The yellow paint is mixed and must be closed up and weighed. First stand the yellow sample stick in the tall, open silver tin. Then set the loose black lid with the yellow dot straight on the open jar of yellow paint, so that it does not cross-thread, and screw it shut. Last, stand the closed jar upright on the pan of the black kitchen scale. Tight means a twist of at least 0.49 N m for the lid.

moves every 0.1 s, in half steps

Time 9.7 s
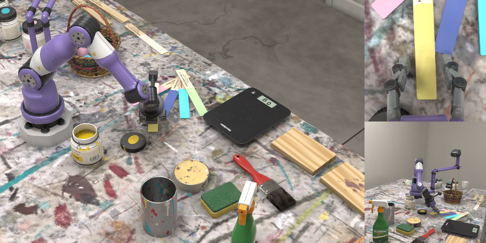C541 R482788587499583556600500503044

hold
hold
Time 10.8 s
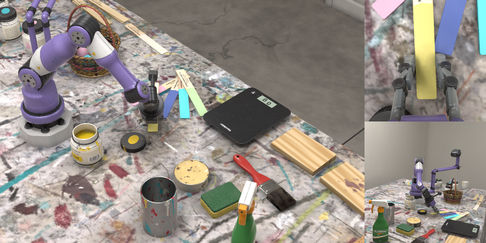C541 R482787587499583556600500502028

R499452483498500499500
R500434474497498498500
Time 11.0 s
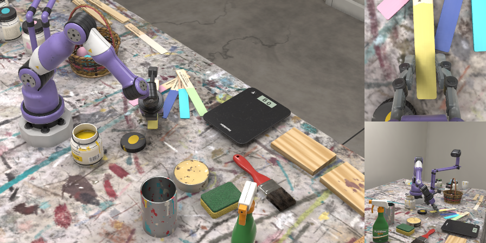C541 R482781585499583556600499502028

R504426462494496491500
R507426449488492485500
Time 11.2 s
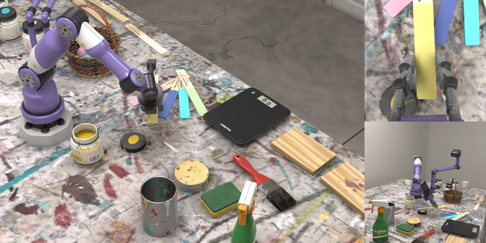C541 R482773581501584554600496504028

R509428436481488478500
R511430426474486471500
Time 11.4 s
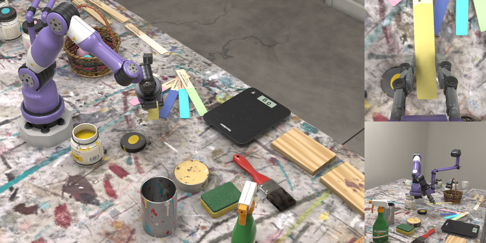C541 R483765574506588548599488508028

R513430422472486470500
R514432421471486471500
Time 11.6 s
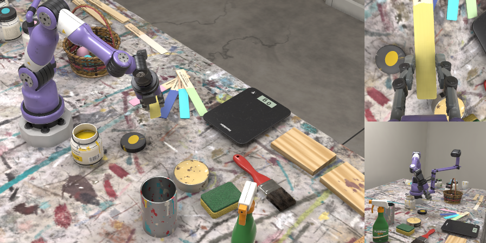C541 R484759568513590541597480514028

R512434420468486472500
R512434417467486473500
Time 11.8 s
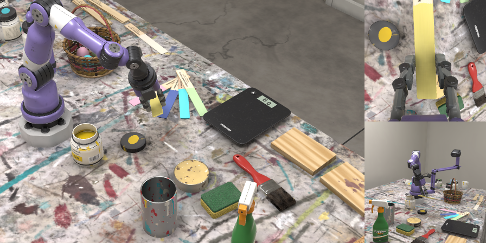C541 R485750557523593529592470523028

R513434415465484477500
R513434415461486479500
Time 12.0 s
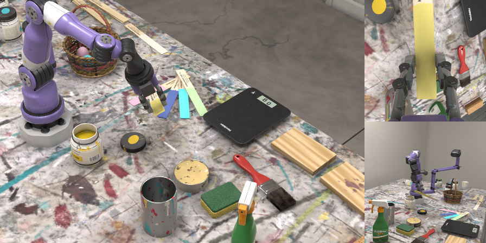C541 R487742547530594519588465533028

R514436413463488480500
R514438411462488482500
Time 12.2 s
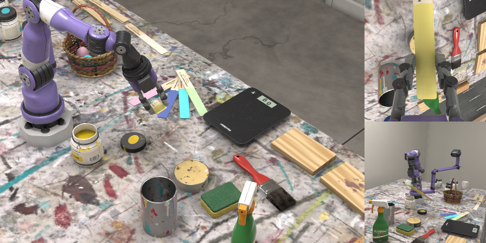C541 R488735538536593508583464542028

R512440410459488485500
R512438410458490487500
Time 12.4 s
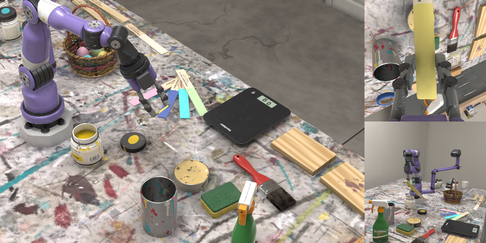C541 R489730530540592499580465549028

R512440410459490490500
R513442408458490491500
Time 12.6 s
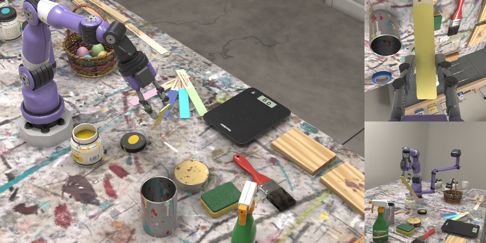C541 R490722518545588484576472559028

R512444405457492493500
R512446405457494496500
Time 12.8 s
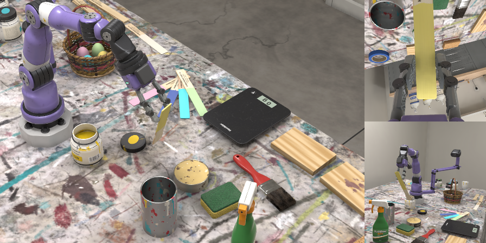C541 R492716508548583472573480565028

R513450408459496497500
R511456414462498499500
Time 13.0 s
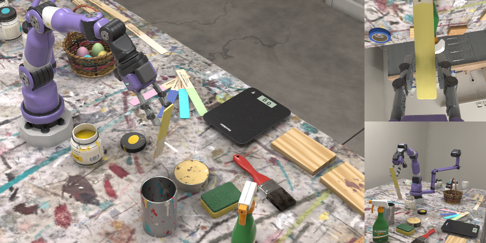C541 R493710498549578461571489569028

R508466433471498500500
R505478456481500500500
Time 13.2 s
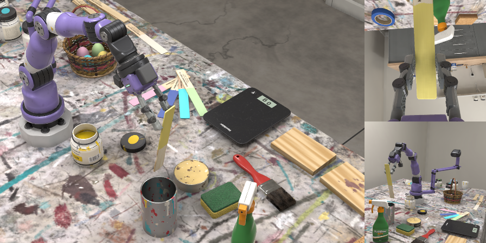C541 R494706490550573453571497570028

R503490478488500499500
hold
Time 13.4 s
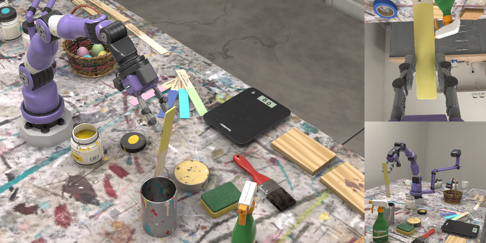C541 R494705488550571450571500571028

R501500498
hold
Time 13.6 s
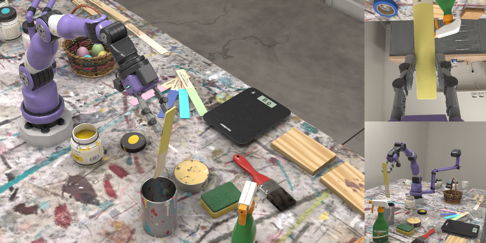C541 R494705487550571450571500571028

hold
R500516500
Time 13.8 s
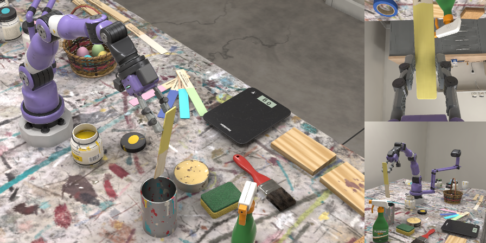C541 R494705487550571450571500571028

R500534500
R501556498
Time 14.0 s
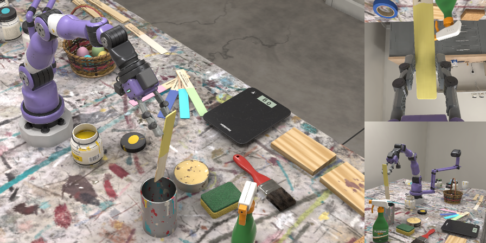C541 R494708487550571450571500571028

R501578498
R501592498
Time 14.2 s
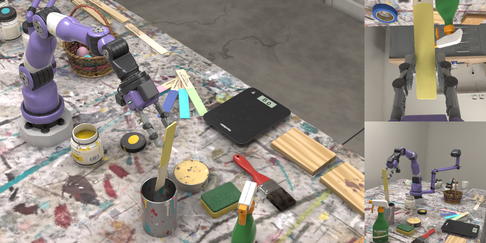C541 R495717487550571450571500571028

R501596498
R501594498
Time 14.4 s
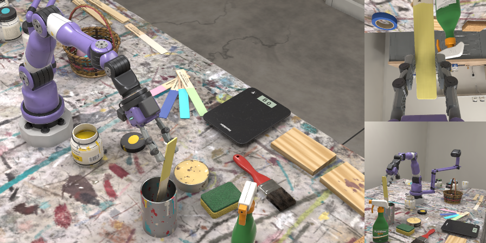C541 R495728487550570450571500571028

R500588500
R500572500
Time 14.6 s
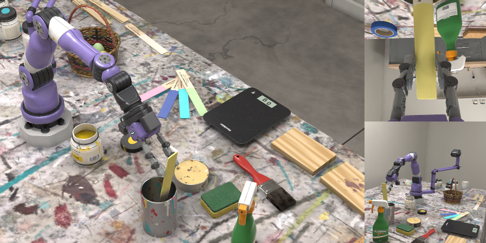C541 R495738487550571450571500571028

R500554500
R500532500
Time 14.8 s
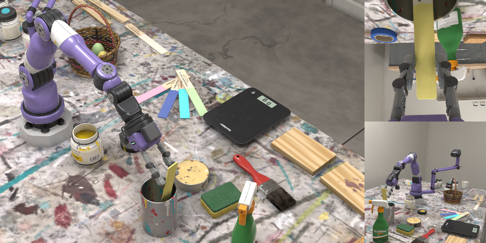C541 R495744486550571450571500571028

R500516500
hold
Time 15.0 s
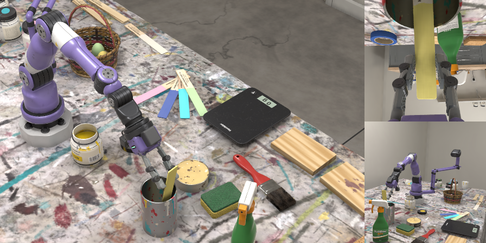C541 R495746486550571450571500571028

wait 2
R500500500500500500522
hold
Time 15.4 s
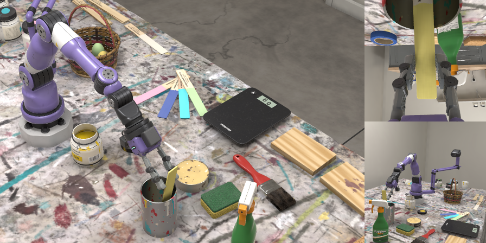C541 R495746486550571450571500571028

hold
hold
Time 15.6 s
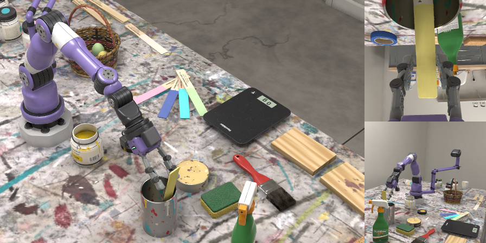C541 R495746486550571450571500571042

hold
hold
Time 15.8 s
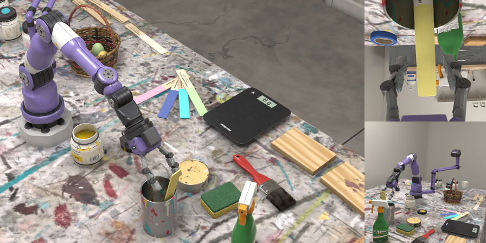C541 R495746486550571450571500571050

R498494503500500500460
R494482506500500500460
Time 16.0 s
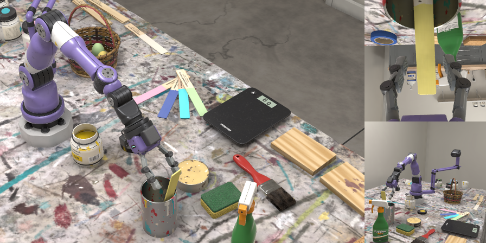C541 R495745487550571450571500571050

R488472514501496503532
R482466527500490507500
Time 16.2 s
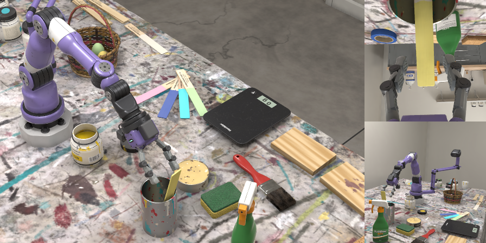C541 R493742489550572451569501572054

R477476545496478517500
R477500564493460529500
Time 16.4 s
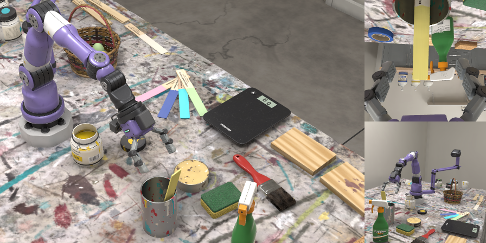C541 R490740495549574455561508579082

R478522577492446538500
R476536583492438541500
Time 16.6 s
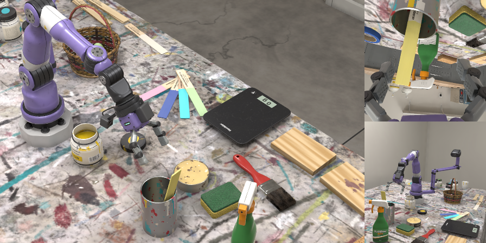C541 R488743504547580462540519590082

R474540586492434541500
R473540588491432539500
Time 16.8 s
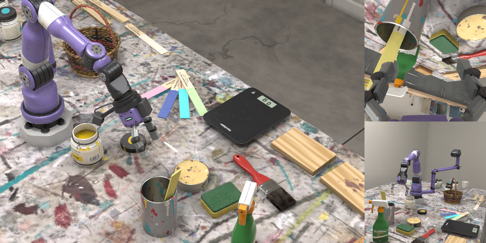C541 R485747513543586471513526596082

R474540586492430538500
R474540586495430537500
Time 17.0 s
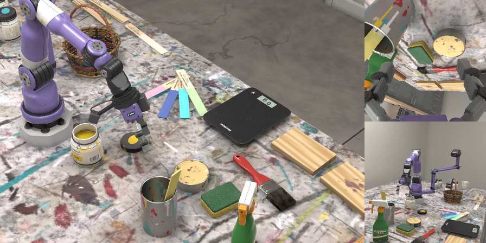C541 R483750520539589476491529595082

R474540586496430536500
R474540583495428533500
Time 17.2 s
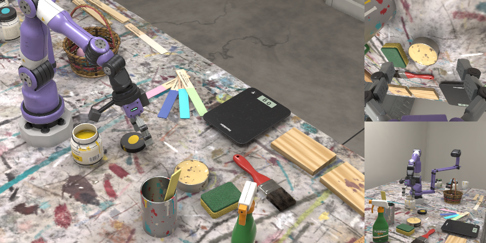C541 R479756532530594485456528586082

R474540583496426531500
R473538585499426531500
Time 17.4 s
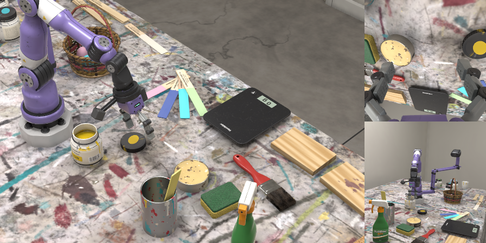C541 R476760541522597490431522569082

R473538585502428530500
R474538583503428528500
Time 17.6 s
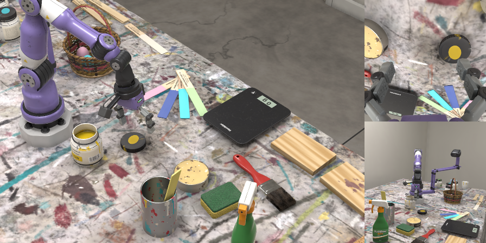C541 R473764550513599495413514548082

R474542576503432524500
R478548562504442519500
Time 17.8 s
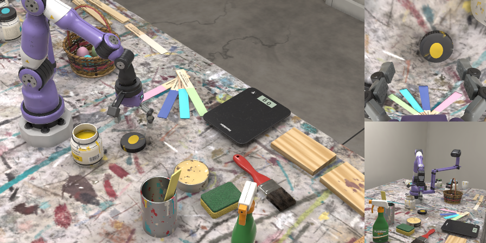C541 R470769558505600498403506526082

R486546543503460514500
R492538523502478508500
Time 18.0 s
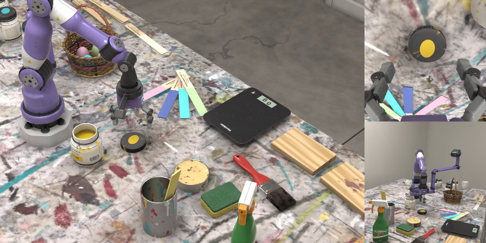C541 R469774562501600499401501513082

R496524509
R498510503502498501500
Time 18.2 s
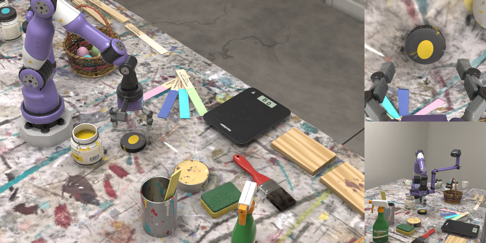C541 R469776563500600499401500511082

hold
hold
R500510500
